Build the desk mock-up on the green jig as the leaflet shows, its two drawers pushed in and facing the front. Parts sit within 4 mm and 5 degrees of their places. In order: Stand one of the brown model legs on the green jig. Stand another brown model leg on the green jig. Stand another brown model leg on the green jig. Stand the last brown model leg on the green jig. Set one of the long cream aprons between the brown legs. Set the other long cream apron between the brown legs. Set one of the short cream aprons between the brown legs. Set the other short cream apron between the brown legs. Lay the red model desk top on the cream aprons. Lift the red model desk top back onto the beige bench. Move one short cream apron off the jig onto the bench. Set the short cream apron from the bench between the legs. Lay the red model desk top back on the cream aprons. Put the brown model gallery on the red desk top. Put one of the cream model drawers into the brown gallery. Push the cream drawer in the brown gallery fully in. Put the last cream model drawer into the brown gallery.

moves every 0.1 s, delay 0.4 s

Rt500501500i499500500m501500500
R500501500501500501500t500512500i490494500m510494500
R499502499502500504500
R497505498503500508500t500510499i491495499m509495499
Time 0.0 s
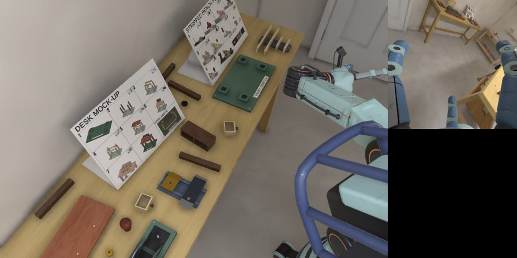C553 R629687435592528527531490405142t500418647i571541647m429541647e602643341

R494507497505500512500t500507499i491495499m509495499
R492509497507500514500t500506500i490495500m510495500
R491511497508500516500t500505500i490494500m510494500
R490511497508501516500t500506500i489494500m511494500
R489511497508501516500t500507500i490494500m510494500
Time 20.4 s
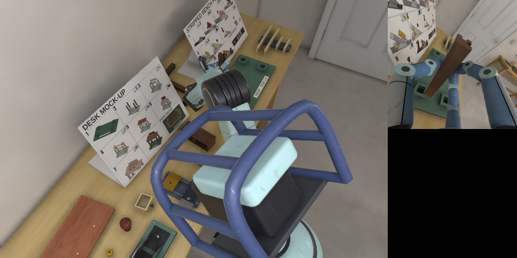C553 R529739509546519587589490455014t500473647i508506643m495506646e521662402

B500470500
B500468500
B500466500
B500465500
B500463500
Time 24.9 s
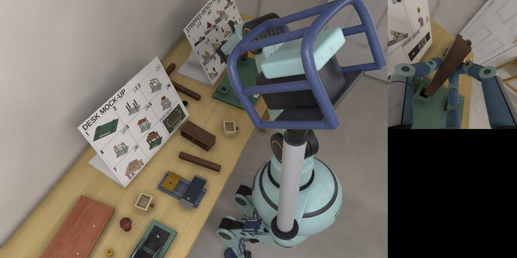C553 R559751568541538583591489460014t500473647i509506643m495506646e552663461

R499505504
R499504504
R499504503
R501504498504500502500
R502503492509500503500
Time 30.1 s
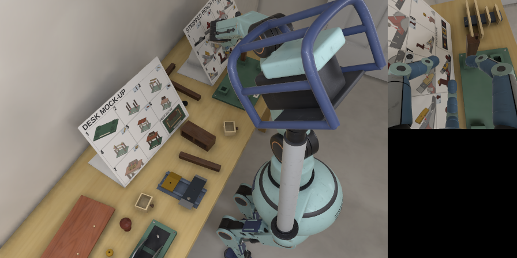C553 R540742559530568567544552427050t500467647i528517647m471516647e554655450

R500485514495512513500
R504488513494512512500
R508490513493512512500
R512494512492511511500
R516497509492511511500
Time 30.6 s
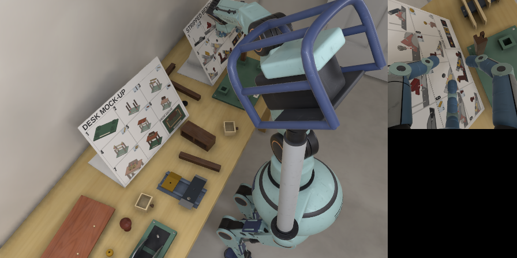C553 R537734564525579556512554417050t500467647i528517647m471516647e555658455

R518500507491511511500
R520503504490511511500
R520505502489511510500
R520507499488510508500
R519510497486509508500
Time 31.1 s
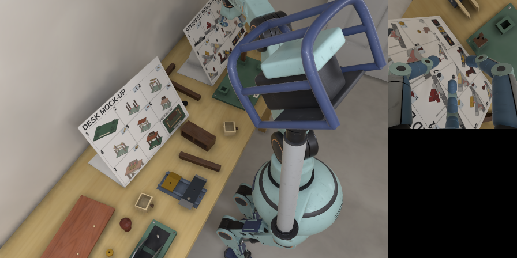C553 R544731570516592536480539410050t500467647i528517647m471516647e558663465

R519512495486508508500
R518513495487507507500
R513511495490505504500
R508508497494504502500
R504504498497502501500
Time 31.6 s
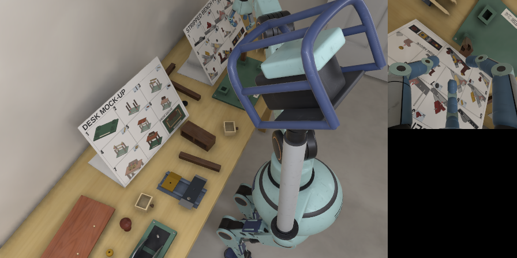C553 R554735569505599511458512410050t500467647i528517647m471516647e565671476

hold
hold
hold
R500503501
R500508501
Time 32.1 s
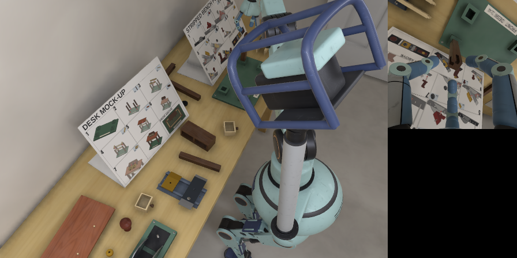C553 R559739567500600500453500412050t500467647i528517647m471516647e568675481

R499515502500499501500
R499520502
R500522501501499500500
R500522500
R500516500
R500510500
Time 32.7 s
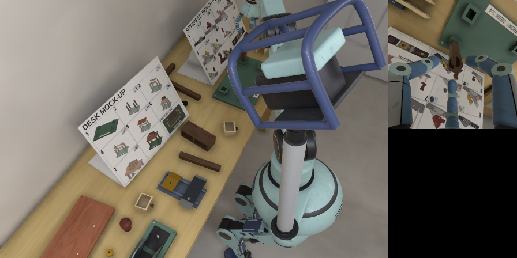C553 R558744568500600500454500411050t500467647i528517647m471516647e568676482

R500504500
hold
R500500500t500505500i496497500m505497500
hold
Rt500505500i496497500m505497500
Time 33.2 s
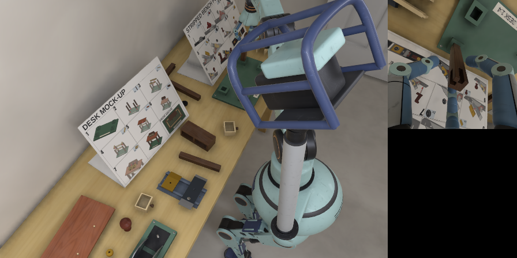C553 R558752568500600501454500411050t500467647i528517647m471516647e567677482

Rt500505500i495498500m505497500
Rt500505500i495498500m505497500
Rt500505500i495498500m505497500
Rt500505500i496497500m505497500
Rt500505500i496497500m505497500
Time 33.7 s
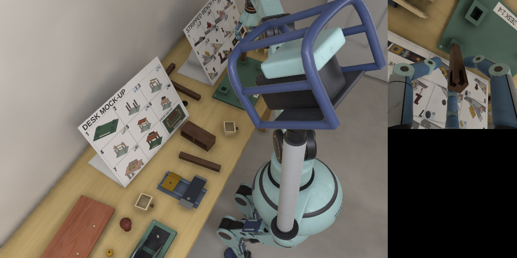C553 R558752568500600501454501411038t500473647i524513647m477513647e567677482

Rt500505500i496497500m506497500
Rt500505500i499500500m502500499
Rt500505500m501500499
Rt500505500
Rt500505500
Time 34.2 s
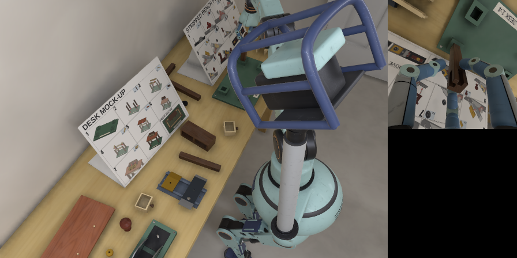C553 R558752568500600501454501411023t500481647i519510647m483509648e567677482

Rt500505500
Rt500505500
Rt500505500
Rt500502499i494497498m506497498
Rt500504497i490494495m510495495
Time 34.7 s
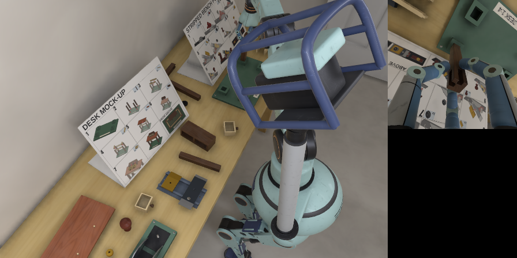C553 R558752568500600501454501411019t500488647i519510647m483509647e567677482

Ri489494495m511495495
Rt500504497
Ri490497496m509497496
hold
hold
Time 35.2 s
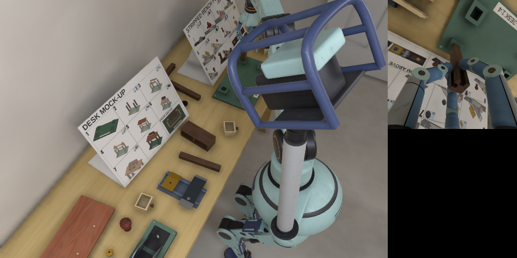C553 R558752568500600501454501411015t500492646i518509646m484508646e567677482

R500497500m510497496
R500493500
R500488500
R500485500
R500487500
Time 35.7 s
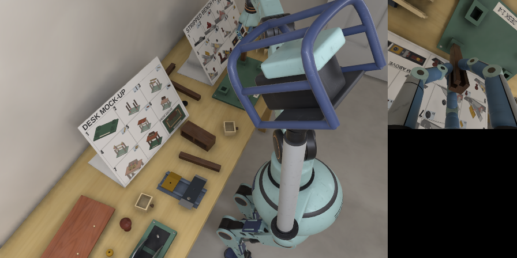C553 R558751568500600501454501411014t500492645i518509646m484508646e567677482

R500491500500501500500
R500496500500509500500
R500498500500518500500
R500499500500529500500
R500500500500537500500
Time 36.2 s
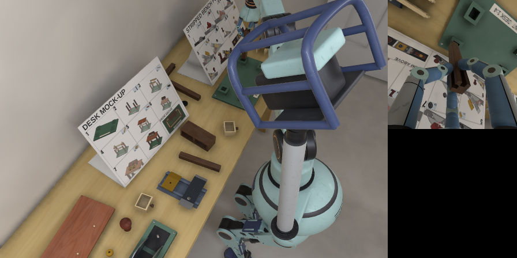C553 R558745568500600501452501412014t500492645i518509646m484508646e567676481

R500500500500540500500t500502499i490497496m510498496
R500500500500541501500
R500500500500541501500
R500500500500542500500i490498496
R500500500500542500500
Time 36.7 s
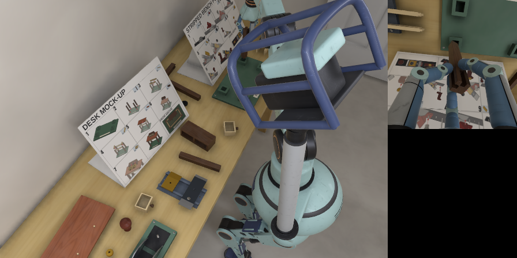C553 R558745568500600501413501450014t500492645i518509646m484508646e567676481

R500500500500539500500
R500500500500532500500
R500500499500524500500
R497499497501513498500
R494499495502504494500
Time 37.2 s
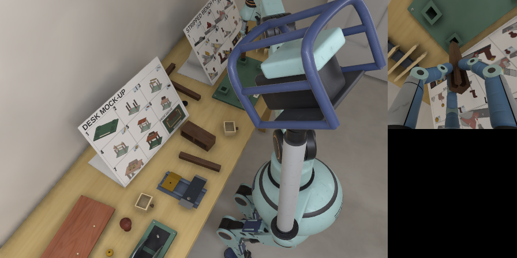C553 R558745568500600501403500525015t500492645i518510646m484508646e567676481

R490498491503501489500m511499496
R488497489504501486500
R489497491503500488500t500502499
R492498494503500492500i489498496
R496499497501500496500
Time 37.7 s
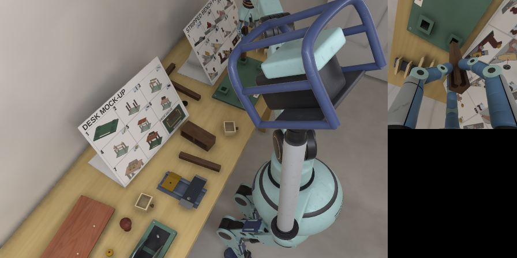C553 R556745566509600503412507547015t500492645i518510646m484508646e564673478

hold
hold
R501503501501499500500
R503506501502498501500
R501507500502498501500
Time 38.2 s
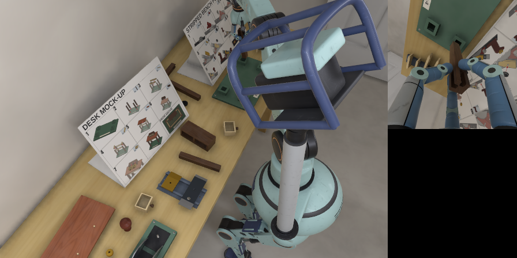C553 R553744563522597507414516548015t500492645i518510646m484509647e559671475

R498506499t500501500
R496505499
R496504499m511498495
R496504499
R497504499500500501500
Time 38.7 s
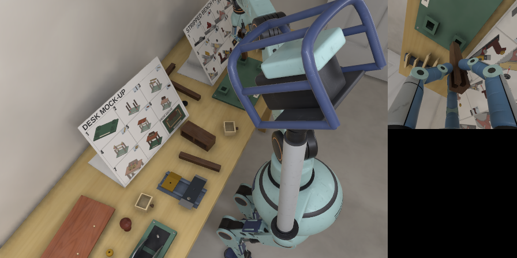C553 R553747563521597510412514546015t500492646i518510646m484509647e559670474

R503504501499500505500
R511504503497500509500
R516504505496500511500
R517505505496500512500
R515506504496500511500
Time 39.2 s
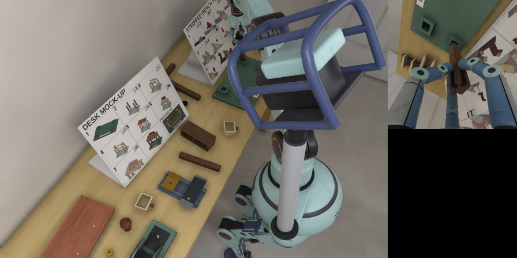C553 R552748563518598510412512546015t500492646i518510646m485508646e560670474

R512506504497500508500
R507504503498500505500t500504497i491496496m508497497
hold
hold
Rt500503499m509498497
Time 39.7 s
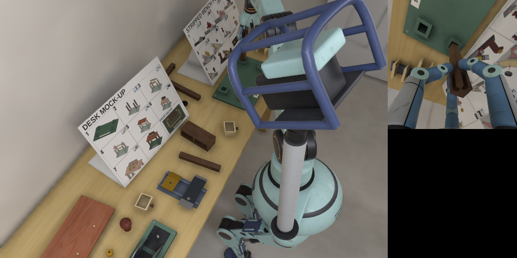C553 R559750565499600503411497546014t500492646i518509646m485507645e567672478

R501501500
R501496500
R499492499500500499500
R496490498502500496500m510498496
R492492497503500492500i491498497
R490494497503500490500
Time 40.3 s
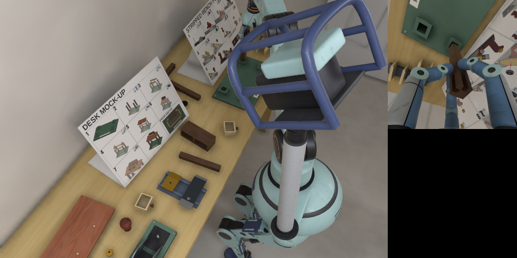C553 R560749565498600502411497546013t500493645i518509646m484507646e568672478

R489494498503500489500
R489494497503500489500t500502499i490497496
R490494497503500490500
R494496498502500494500m510498496
hold
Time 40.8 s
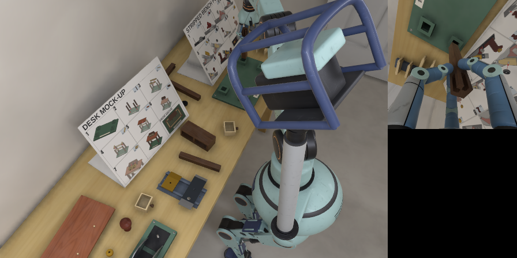C553 R556746564510599507411505546013t500493645i518509646m484507646e563670475

Ri490498496
hold
Rm511498496
R501503500499500501500
R502507500
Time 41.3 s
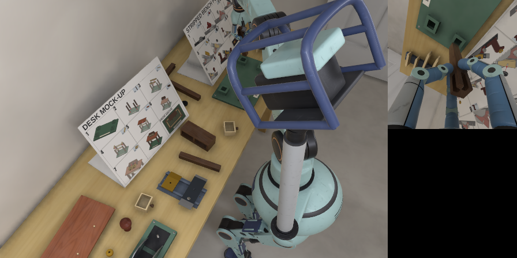C553 R554744563521597510412514546013t500493645i518509646m485507646e560670473

R503508501499499502500
R502508501498499502500
R500507500t500501499
R498506499m511498495
R497505498
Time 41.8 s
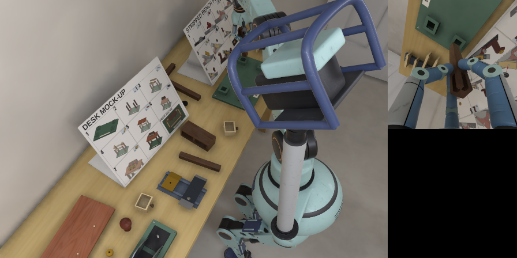C553 R554746563519598509412513545013t500493645i518509646m485507646e560670474

R496505498
R496504499
R497504500500500501500t500501500
R503503501499500505500
R510502503498500509500
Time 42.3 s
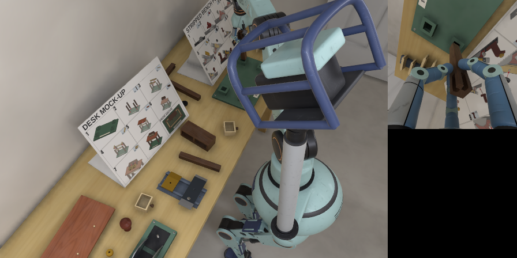C553 R553749563518598508412513545014t500493645i518509646m485507646e560671475

R514501504497500511500m511499495
R514502504496500512500
R513503504497500511500
R511503504497500509500
R506501502
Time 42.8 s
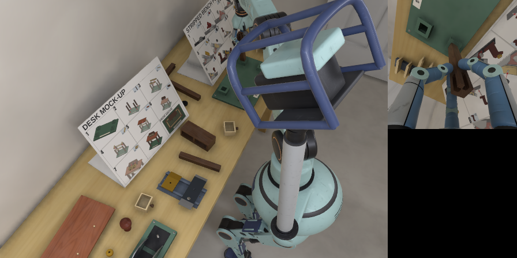C553 R555751563510599506411506545014t500493645i518509646m485507646e564672476

hold
hold
hold
R501503500500499501500
R502505500
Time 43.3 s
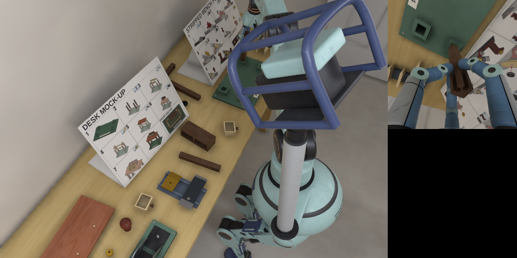C553 R560752565495600500411495545014t500493645i518509646m485507646e569674480

R502505501500499501500
R502505501500499501500i492498497m508499497
Rt500501500i497499499m503500499
R500501500500500501500t500499500i501501500m499501500
Rt500496500i503502500m497502500
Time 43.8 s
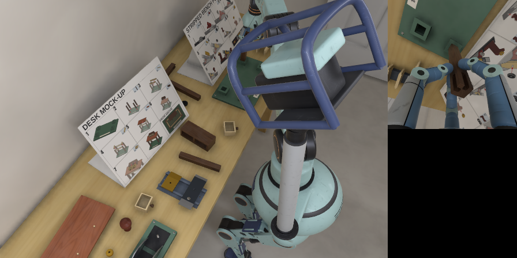C553 R560754565494600500410494544014t500493645i518509646m485507646e569674480

Rt500494500i504503500m496502500
Rt500478501i514509500m485510500
Rt500479501i512508500m487509501
Rt500484501i506504500m493506501
Rt500493500i499500500
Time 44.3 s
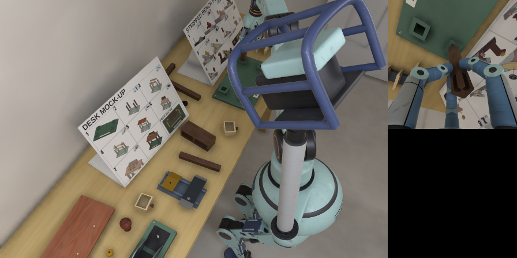C553 R560755565493600500410493543019t500490645i520510647m483508646e569674480

hold
hold
hold
R500495500
R501489500
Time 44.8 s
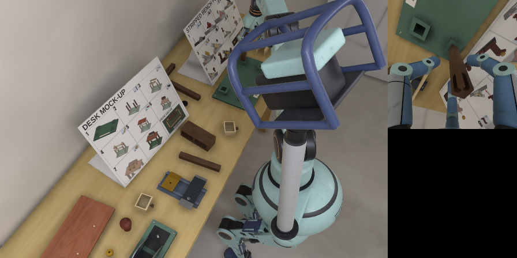C553 R560755565493600500410493543050t500467647i529517647m472516647e569674480

R502481500
R501474500t500501500i498499500m502499500
R496469498501503500500i499500500m501500500
R489469496502506500500
R478469492504509501500
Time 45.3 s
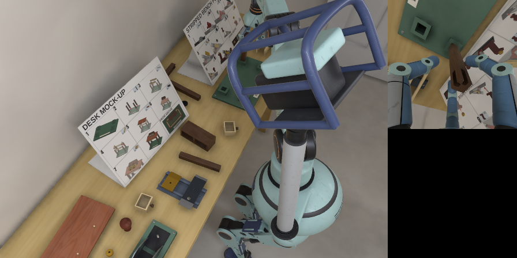C553 R561750565493600500410493543050t500467646i529516647m472516647e570673479

R468472489506513502500
R463475487506515503500
R462478487505517504500
R464483487504517505500
R465487487503517505500
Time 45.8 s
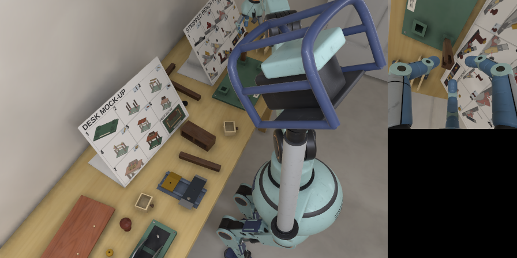C553 R550732561491599509419488557048t500468646i528516647m473516647e567666471

R467491486502517504500
R468493486501517504500
R469495484500518504500
R470496481499518505500
R472497478499518505500
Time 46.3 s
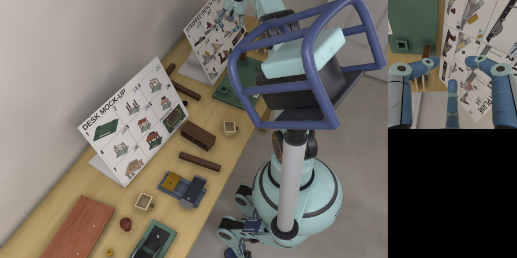C553 R532725555488598518440479577048t500468646i528516647m473516647e561659460

R474498476499517504500
R474500473498517504500
R474502471498518504500
R474505470497518503500
R474508470496517503500
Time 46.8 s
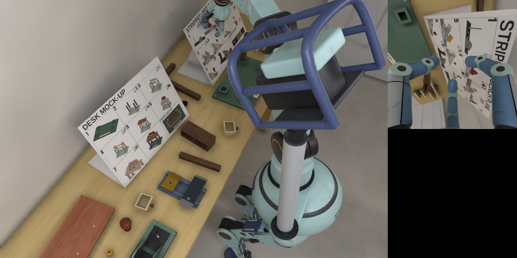C553 R516723544487597521471476593048t500468646i528516647m473516647e557655451

R473515473496517503500
R473522478495517503500
R475529486494517503500
R476534493494517502500
R478539498494517500500
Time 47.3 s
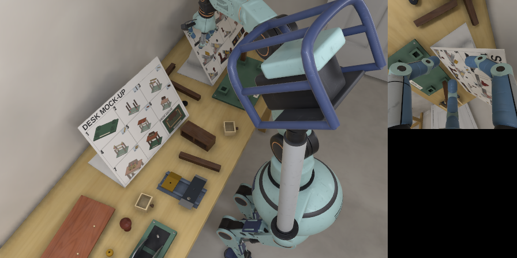C553 R502727528489597520505481598048t500468646i528516647m473516647e555652443

R479543501493516499500
R480545503493515499500
R482548504494514498500
R484546504494512497500
R487544504494511497500
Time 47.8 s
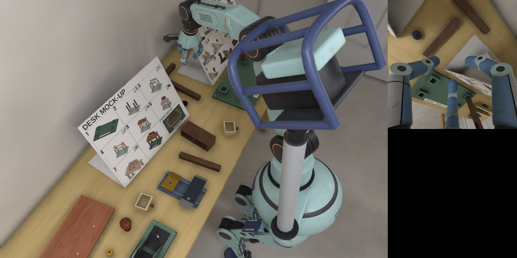C553 R489746523493599511536492593048t500468646i528516647m473516647e545660450

R491533503496507498500
R495521501498504499500
R498509500
R500503500500501500500
hold
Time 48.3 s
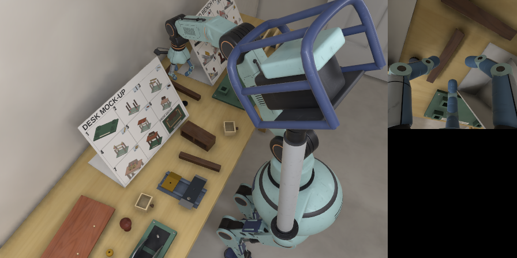C553 R481771525500600500556500583048t500468646i528516647m473516647e534675463

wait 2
R500503499
R501507499500499500500
R501514498
R501519498
R501522499
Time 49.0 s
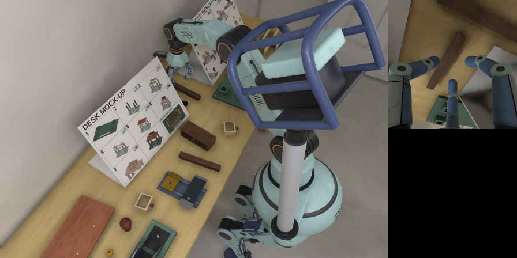C553 R481773525500600500557500582048t500468646i528516647m473516647e533677464

R501522500
R501516500
R500510500500499500500
hold
hold
